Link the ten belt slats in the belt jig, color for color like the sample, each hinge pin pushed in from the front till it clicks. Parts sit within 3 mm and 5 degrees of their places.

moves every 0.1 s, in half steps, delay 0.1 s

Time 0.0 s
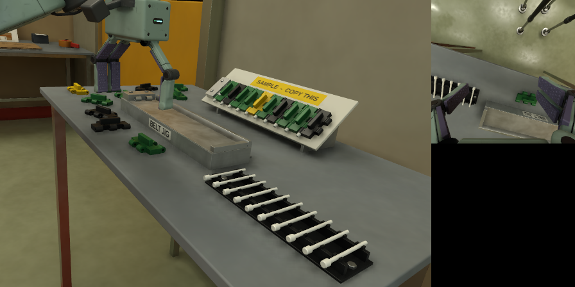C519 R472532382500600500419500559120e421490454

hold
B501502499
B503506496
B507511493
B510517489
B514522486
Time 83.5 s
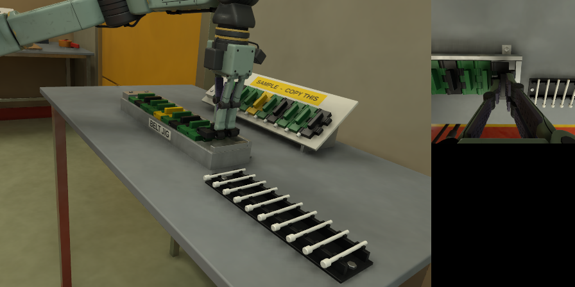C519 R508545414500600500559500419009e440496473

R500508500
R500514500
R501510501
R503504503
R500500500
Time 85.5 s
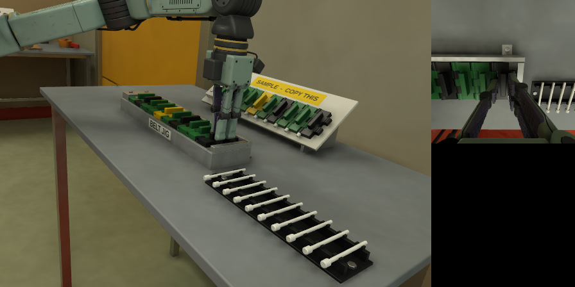C519 R508549415500600500559500419020e441497474

R491452516
R480448537
R467462565
R456478585
R452486594e461496597
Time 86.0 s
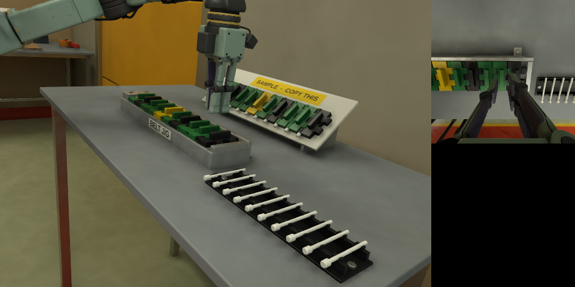C519 R501538427501600500559500419020e434490487

R451488592e461510594
R452488594e454506587
R452486594
R450486594
R451488592
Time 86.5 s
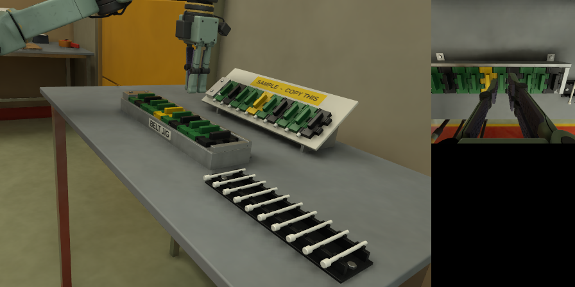C519 R488534453501600500559499419020e420490511

R457490581
R464492567
R475494547
R486496529
R494498514
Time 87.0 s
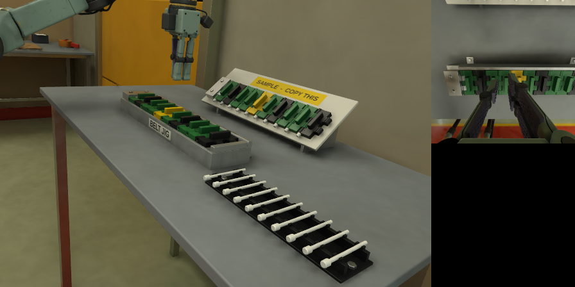C519 R479532469500600500559500419020e408489522

hold
hold
hold
B500498500
B499495500
B498490500
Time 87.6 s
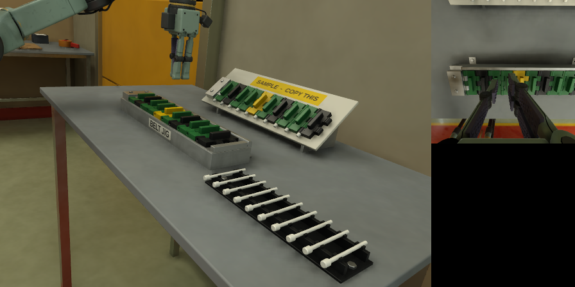C519 R480532469500600500559500419020e408489521

B496484500
B495478500
B495474501
B494469501
B493466500
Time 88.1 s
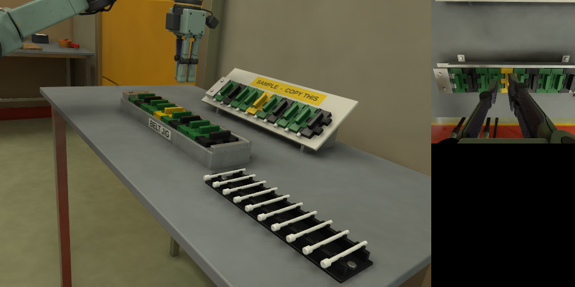C519 R484532459500600500559500419020e412489513

B492464500
R500500500 B492461501
B491459501
B491458500
B491458500
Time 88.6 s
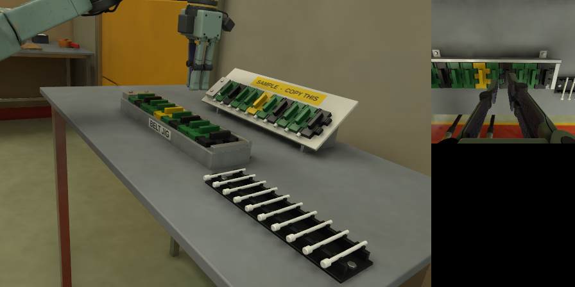C519 R494532437500600500559500419020e423489490

B491458501
B492461501
B492462500
B493466500
B493468500
